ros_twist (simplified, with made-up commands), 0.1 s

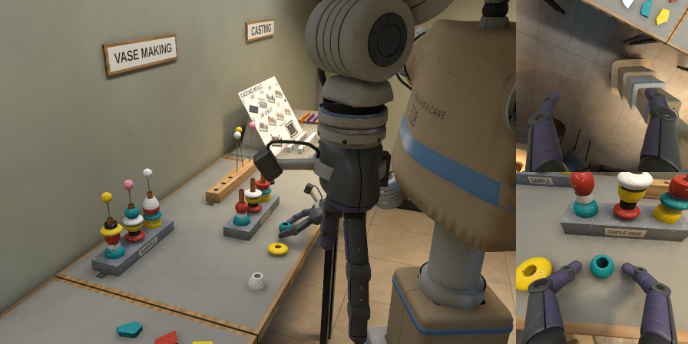R 303 -364 17, 76 -30 -57, -37 -93 0, 61, tips 0 -39 146, 0 38 146. L 323 368 371, 0 0 -100, 0 -100 0, 126, tips 0 75 146, 0 -74 147. Base. Camera 418 744 640, -3 -93 -38, -100 3 -1

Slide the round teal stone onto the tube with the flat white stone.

right_twist: {linear: {x: 0.000, y: 0.000, z: 0.000}, angular: {x: 0.00, y: 0.00, z: 0.00}}
right_gripper: {position: 0.037}
right_thumb: {thumb_x: 0.000, thumb_y: 0.000, thumb_z: 0.000}
right_index: {index_x: 0.000, index_y: 0.000, index_z: 0.000}
left_twist: {linear: {x: 0.000, y: 0.000, z: 0.000}, angular: {x: 0.00, y: 0.00, z: 0.00}}
left_gripper: {position: 0.126}
left_thumb: {thumb_x: 0.000, thumb_y: 0.000, thumb_z: 0.000}
left_index: {index_x: 0.000, index_y: 0.000, index_z: 0.000}
cmd_vel: {linear: {x: 0.000, y: 0.000}, angular: {z: 0.00}}
